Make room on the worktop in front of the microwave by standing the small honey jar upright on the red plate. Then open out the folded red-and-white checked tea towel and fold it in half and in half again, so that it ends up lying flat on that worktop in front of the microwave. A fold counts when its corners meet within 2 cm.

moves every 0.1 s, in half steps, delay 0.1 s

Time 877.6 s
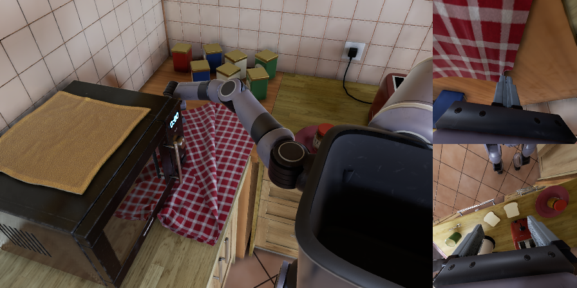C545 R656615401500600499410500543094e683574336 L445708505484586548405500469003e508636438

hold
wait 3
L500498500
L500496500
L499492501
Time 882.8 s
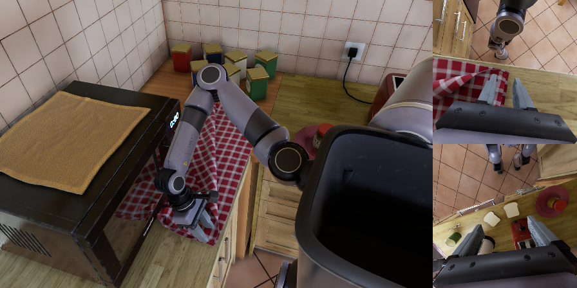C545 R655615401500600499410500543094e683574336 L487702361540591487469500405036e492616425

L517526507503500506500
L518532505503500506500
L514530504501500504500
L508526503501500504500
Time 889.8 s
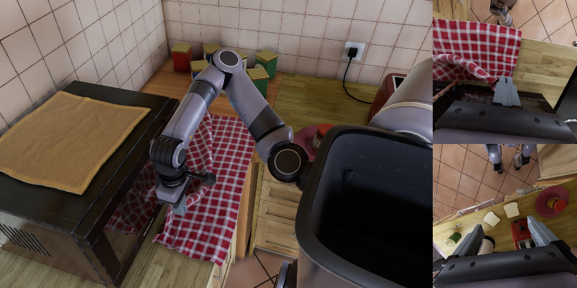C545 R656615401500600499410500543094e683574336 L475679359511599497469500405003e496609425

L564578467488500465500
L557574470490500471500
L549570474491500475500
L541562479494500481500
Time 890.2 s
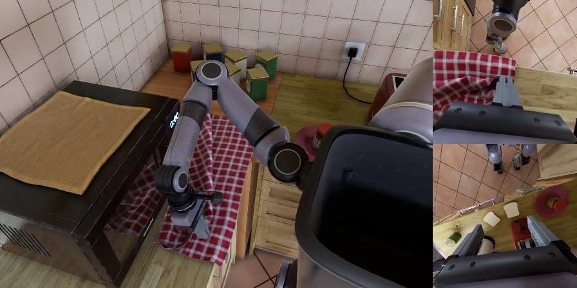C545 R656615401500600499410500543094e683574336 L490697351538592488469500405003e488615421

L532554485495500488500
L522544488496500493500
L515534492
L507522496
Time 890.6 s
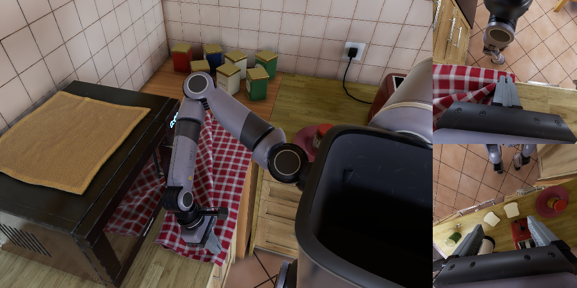C545 R656615401500600499410500543094e683574336 L495706349544589486469500405003e482619417

L506512497500500500500
L503506500
hold
L500500500
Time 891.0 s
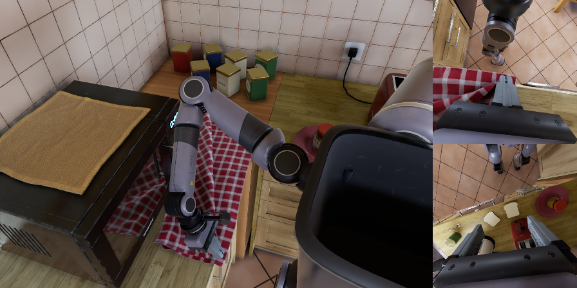C545 R655615401500600499410500543094e683574336 L496709349544589486469500405003e481620416

hold
hold
L504500496
L512500492
L515502489
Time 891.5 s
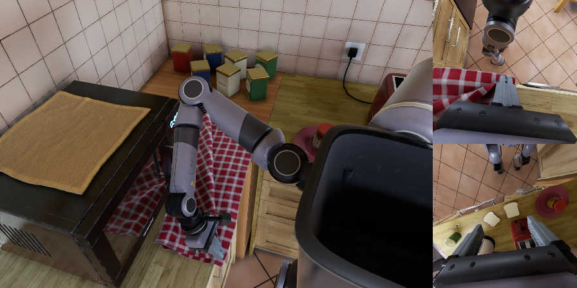C545 R655615401500600499410500543094e683574336 L498709348544589486469500405003e481620416

L512502489
L507500493
hold
hold
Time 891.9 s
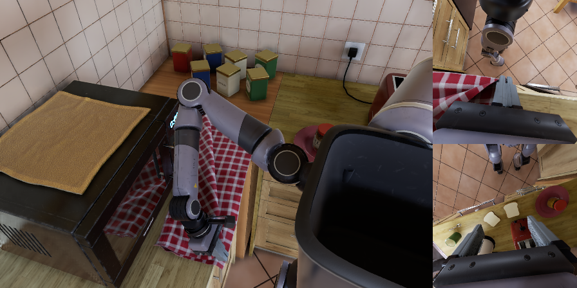C545 R656615401500600499410500543094e683574336 L499709346544589486470500405003e480621415

hold
hold
L500500500499500499524
hold
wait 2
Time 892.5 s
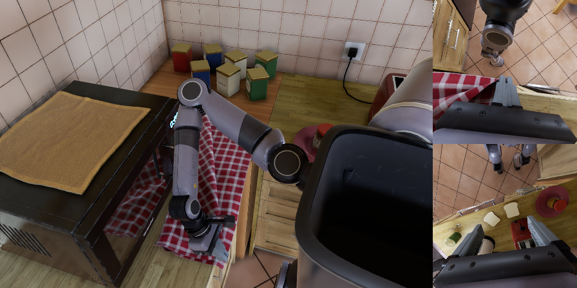C545 R655615401500600499410500543094e683574336 L499709346545588485469500405007e480621415

hold
hold
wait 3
L500496500
L499494499
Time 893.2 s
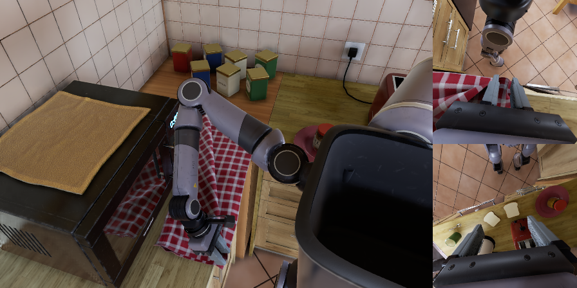C545 R655615401500600499410500543094e683574336 L499709346545588485470500405027e480621415

L499490496
L496486493
L492478491
L485472492
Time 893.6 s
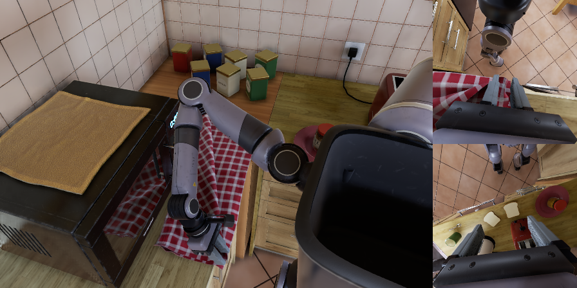C545 R656615401500600499410500543094e683574336 L498705345545588485470500405027e481621415

L480470502
L478474512
L479482513
L487490509
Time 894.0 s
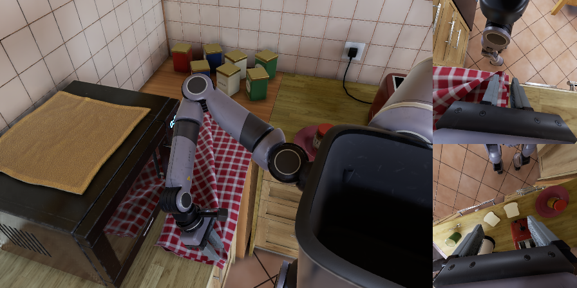C545 R656615401500600499410500543094e683574336 L494700346545588485469500405027e483619418

L494496505
hold
hold
hold
L491504505503500503500
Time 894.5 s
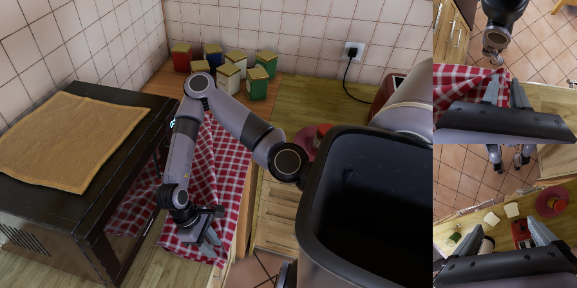C545 R656615401500600499410500543094e683574336 L493699347545588485469500405027e484619418

L482510513503500506500
L471518521502500509500
L462526526504500510500
L463532525504500510500
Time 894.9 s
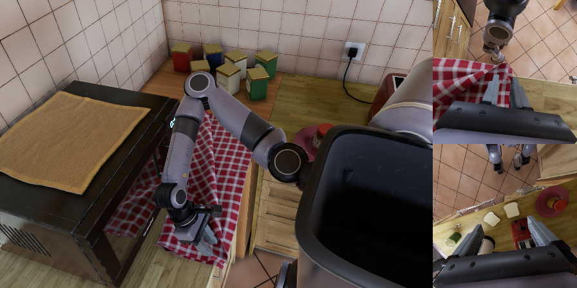C545 R656615401500600499410500543094e683574336 L488702350540591487470500405027e484618419

L469536522502500509500
L479532513
L490526507
L497518503501500501500
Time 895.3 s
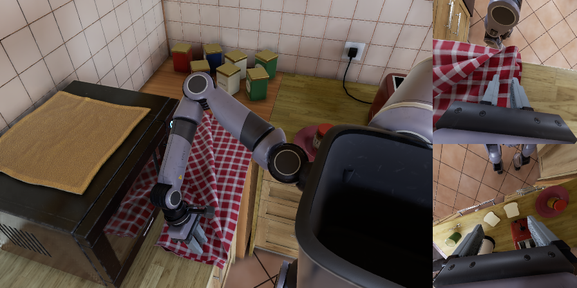C545 R656615401500600499410500543094e683574336 L482710354536592488470500405027e483619417

L499510501
L494506503
L490504504
L483504505
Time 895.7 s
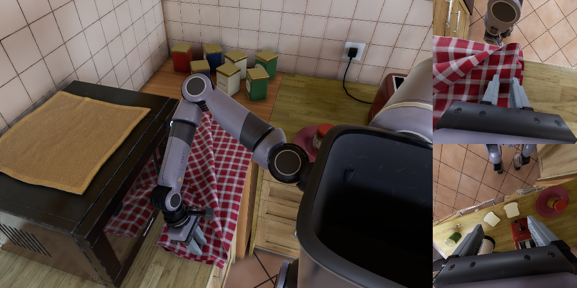C545 R656615401500600499410500543094e683574336 L482711355536593488470500405027e483619417

L477504507500502500500
L480504507
L487504506
L493504504503500500497
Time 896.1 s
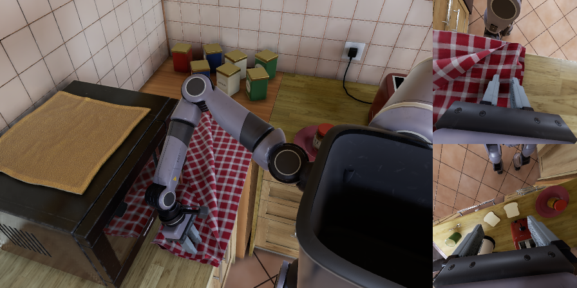C545 R656615401500600499410500543094e683574336 L478711356536593488469499405027e483619417

L497504503503500500509
L499504501500500500500
hold
hold
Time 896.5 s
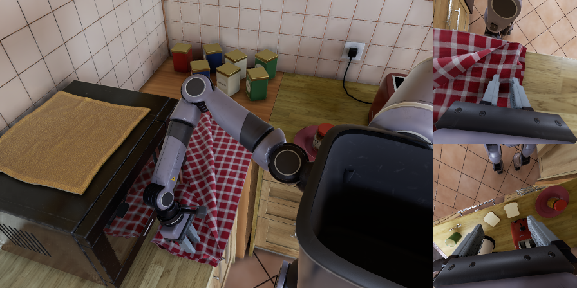C545 R656615401500600499410500543094e683574336 L477711356536593488469499405026e482619417

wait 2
L494504503
L490504504
L488504505
L488504505
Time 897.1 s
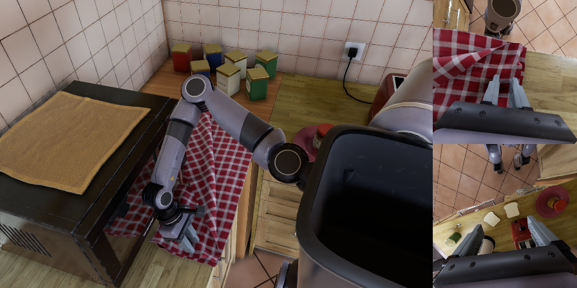C545 R656615401500600499410500543094e683574336 L476711356536593488469500405026e482620417

L493496504
L498488504
L507476510501500501500
L513466523501502504510
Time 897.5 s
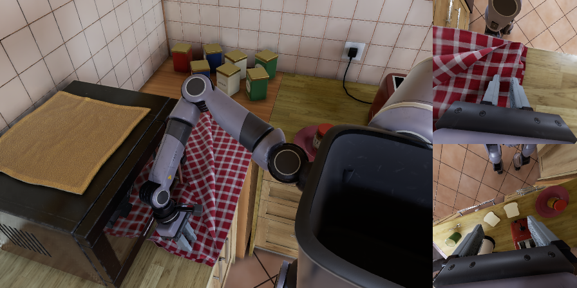C545 R655615401500600499410500543094e683574336 L475709357536593488469500405026e484618419

L520462544503502506500
L529466565504504507500
L537472583504504510500
L543476593505504512500e604442535
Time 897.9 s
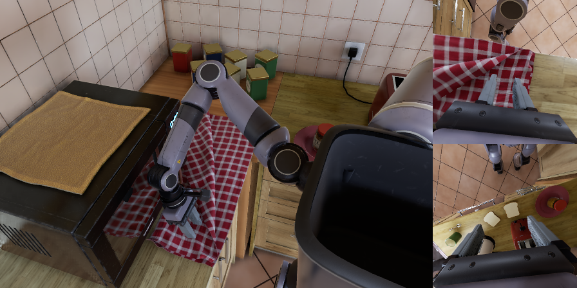C545 R655615401500600499410500543094e683574336 L480702369530595489467500406036e499609427

L543478599505506512500
L540480601505506512500
L533482602507508510500
L527484605507512510500
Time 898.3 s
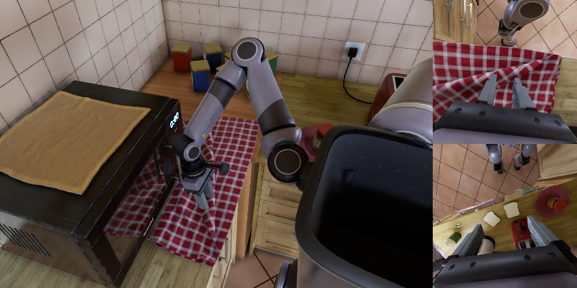C545 R656615401500600499410500543094e683574336 L489697390521597491463499407036e526599432

L518488607507514510500
L513490610508516509500e582494496
L511492611507518507500e567498494
L508492611505520509500e557506494
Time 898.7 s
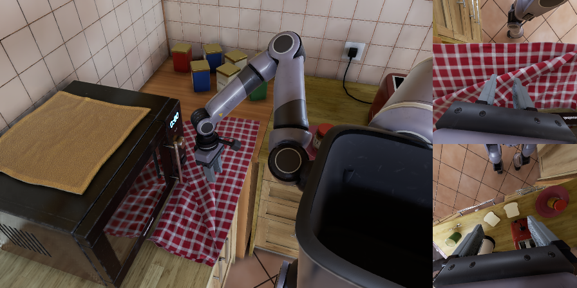C545 R656615401500600499410500543094e683574336 L493694413512599493452500412036e546599432

L499492609507520510500
L487494606509520510500
L471496602512520511500
L457496598512522513500
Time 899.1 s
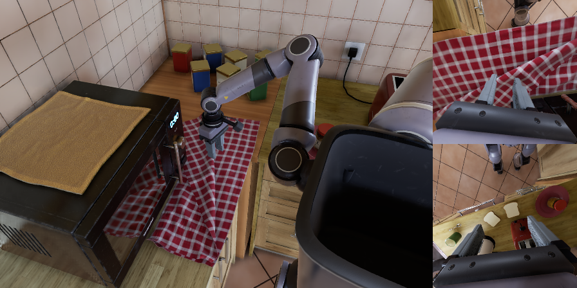C545 R656615401500600499410500543094e683574336 L492693437504600497439500421036e551602433

L445498598513524515500e472514514
L438500596516524515500
L430502590516522515500
L426506583515522514500
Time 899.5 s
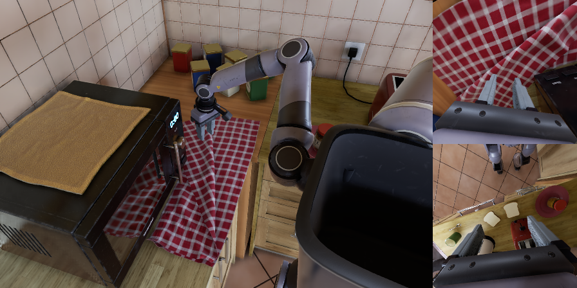C545 R656615401500600499410500543094e683574336 L479693459494600508426501433036e544607437

L420512575515522514500
L414520566515520511500e420530510
L408524559514518509500e411534505
L407526555514518509500e409542501
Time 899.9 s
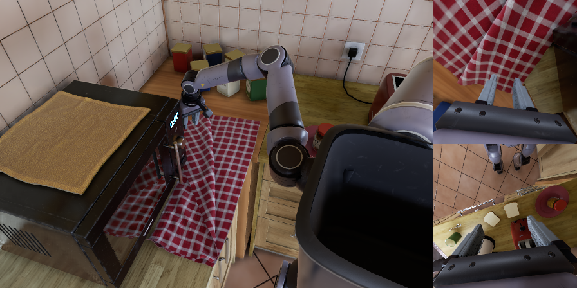C545 R656615401500600499410500543094e683574336 L462696475488597520417501445036e527614439

L415526549512516508500e415544496
L427522539510514508500
L446516527507510505500
L467510517506506503500
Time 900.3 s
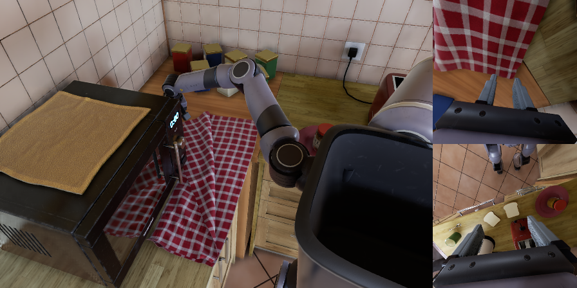C545 R655615401500600499410500543094e683574336 L445701485486595529411500455036e512624438

L484504506
hold
hold
hold
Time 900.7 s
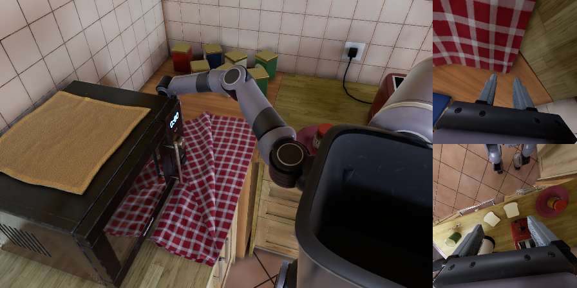C545 R656615401500600499410500543094e683574336 L442702487485594531410500456036e510625437

L499508501
L500518503
L500528503
L501532504
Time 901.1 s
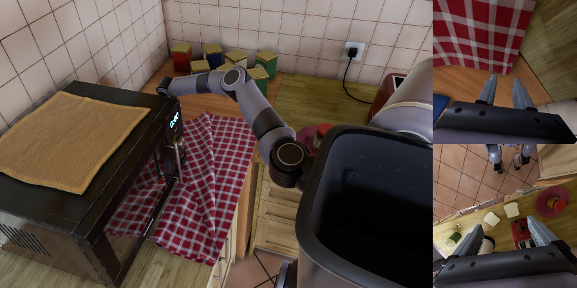C545 R656615401500600499410500543094e683574336 L442706487485594531410500456036e509628438

L500528503
L501522501
L500514500
L500508500
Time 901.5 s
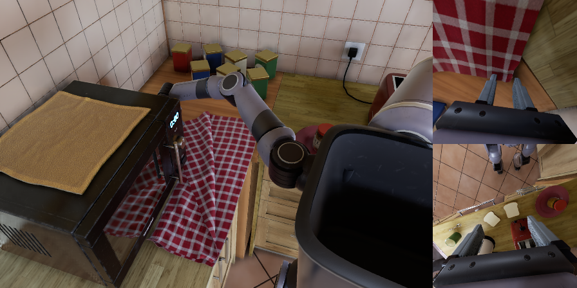C545 R655615401500600499410500543094e683574336 L442710487485594531410500456036e509631438

L500504500
L500502500
hold
hold
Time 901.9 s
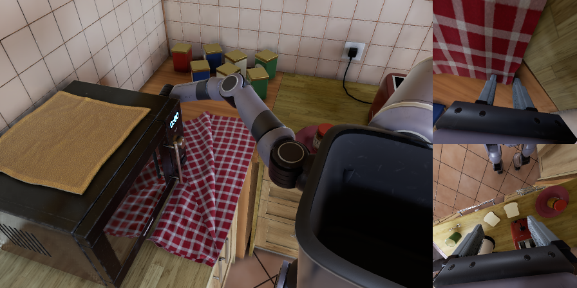C545 R656615401500600499410500543094e683574336 L442711487485594531410500456036e508632438

L500502500500500500464
hold
hold
hold
hold
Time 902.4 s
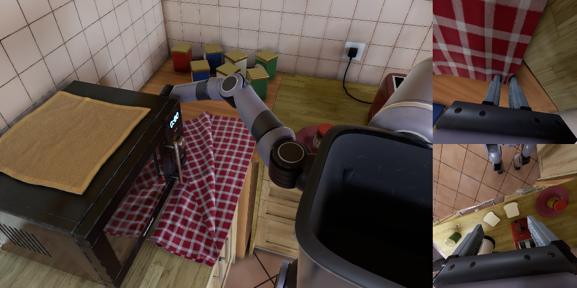C545 R656615401500600499410500543094e683574336 L442711487485594531410500456002e508632438

hold
hold
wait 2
L503494500
L506486500500502500500
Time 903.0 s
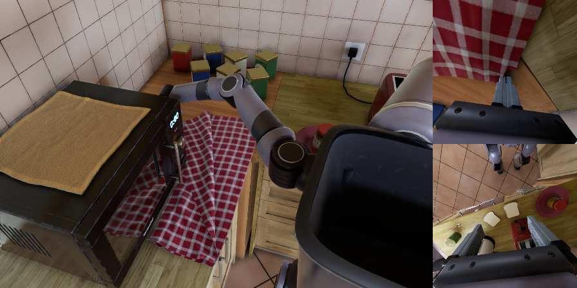C545 R655615401500600499410500543094e683574336 L442711487485594531410500456002e509631438

L514474501500504500500
L523462501500506500500e521462503
L537448502500508500500e532448503
L549440504497512500500e542444502
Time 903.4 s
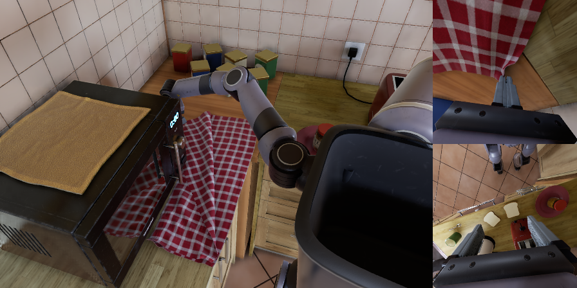C545 R655615401500600499410500543094e683574336 L447703488486594532408500460002e514623438

L562438509497516500500
L570438512499518499500
L576438512499520499500
L579438513497520500500
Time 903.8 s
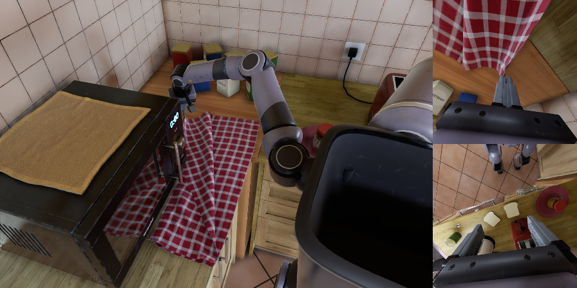C545 R655615401500600499410500543094e683574336 L462689490491594532404500473002e526612438

L584450513497520500500
L590464513499522499500e557464486
L594482515499522499500e555470486
L597496515497524500500e557484489
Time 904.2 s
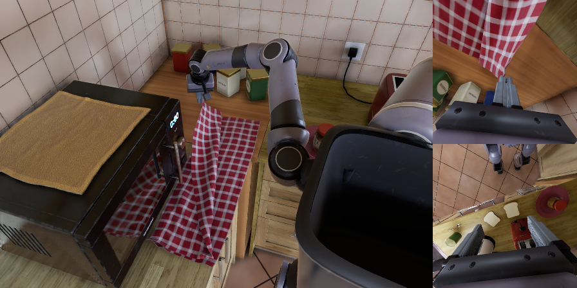C545 R655615401500600499410500543094e683574336 L485681493497595532400500491002e539604435

L601506514497524500500e557490489
L601512514499524499500
L597520512500522500500
L592532509500520500500
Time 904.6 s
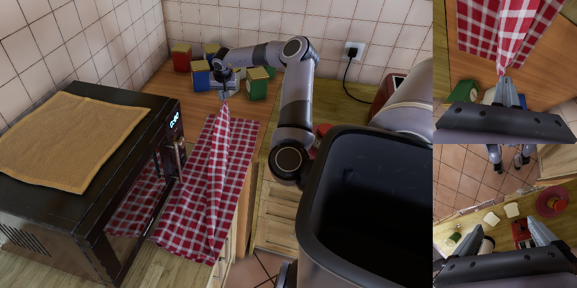C545 R655615401500600499410500543094e683574336 L504683496502595531400500507002e552603433

L586546506499520499500
L580556506499518499500e533516497
L573562504500516500500e528518499
L569562502500514500500e530526500
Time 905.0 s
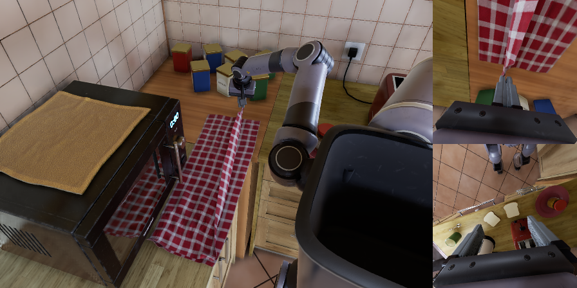C545 R655615401500600499410500543094e683574336 L522695497506595530402500520002e560607433

L559556500500510500500e537538502
L545552500500506500500e534540502
L531542499501504499500e527540503
L521532500e523536501
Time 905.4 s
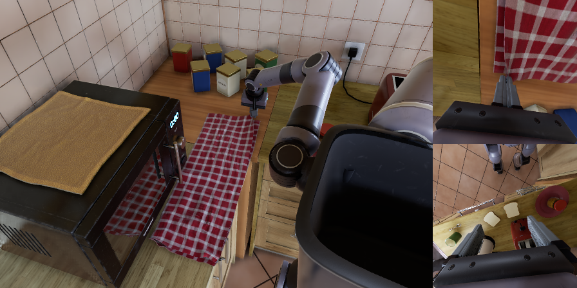C545 R656615401500600499410500543094e683574336 L532706497508595530403500526002e567615433

L513522499e514524501
L507512499
L503506500
L500502500
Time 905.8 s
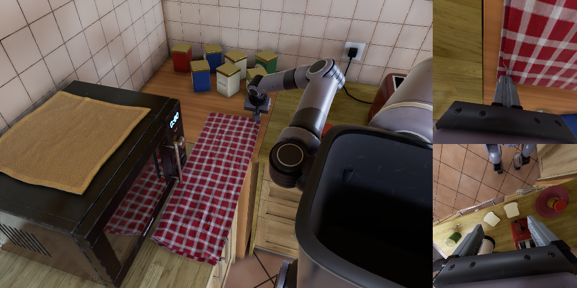C545 R656615401500600499410500543094e683574336 L534709497508595530403500526002e569619433

hold
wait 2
L504500496
L507500493500500500524
L506500495
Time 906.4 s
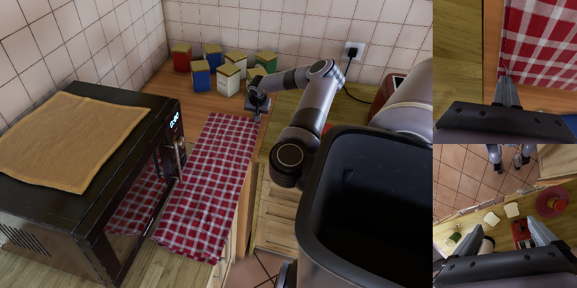C545 R655615401500600499410500543094e683574336 L535709496508595530403500526002e570618433

hold
hold
hold
hold
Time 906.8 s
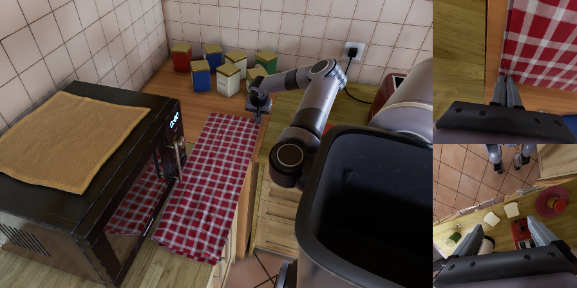C545 R655615401500600499410500543094e683574336 L535709496508595530403500526026e570618432

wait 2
L500498500
hold
L500496500
L504496499
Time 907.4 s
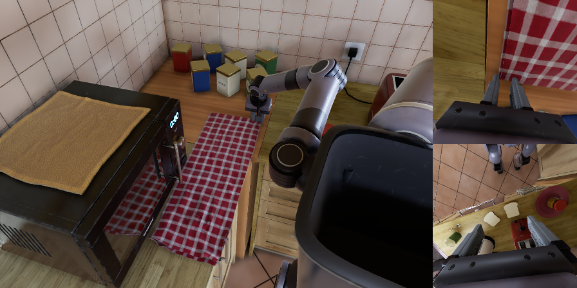C545 R656615401500600499410500543094e683574336 L535709496508595530403500526026e570618432

L510494496
L516488494
L519480494500498500500
L516476494497492500500
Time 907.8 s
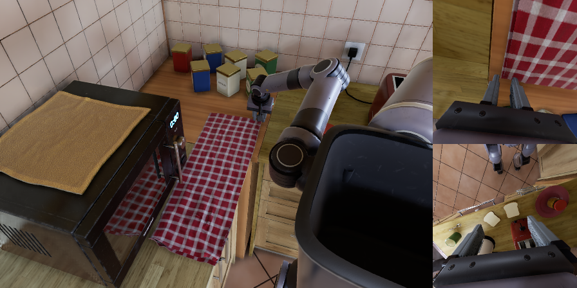C545 R655615401500600499410500543094e683574336 L538707495508595530403500526026e573616430

L512474495496484498520
L504480499494470497500
L496488501492458497500
L493496501489452494500e503508500
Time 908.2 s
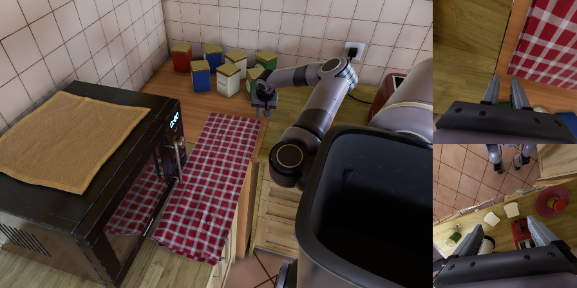C545 R656615401500600499410500543094e683574336 L539702494504596528400502508046e577616428

L493500501489446494500
L491504502489444494500
L493504501489444494500
L492504500488442495500
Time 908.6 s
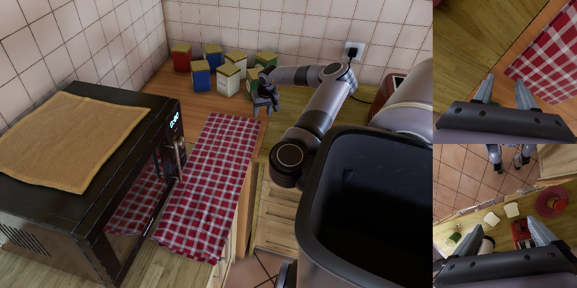C545 R656615401500600499410500543094e683574336 L538702494499598519405505468046e577620429

L492502500488442495500e490514509
L493502501490444495500
L494502500490444495500
L494504500489442494500
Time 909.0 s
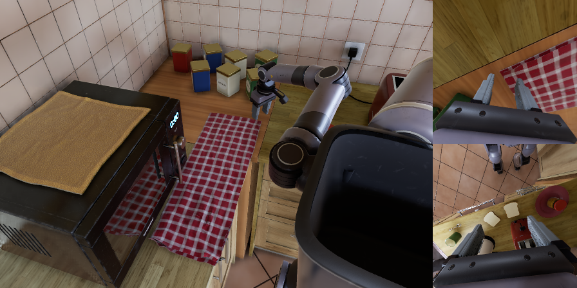C545 R655615401500600499410500543094e683574336 L536703494496599509428503431046e574624432

L496502501489444494500
L493502501490450495500
L494502500492458497500
L497502500494468497500e484504509
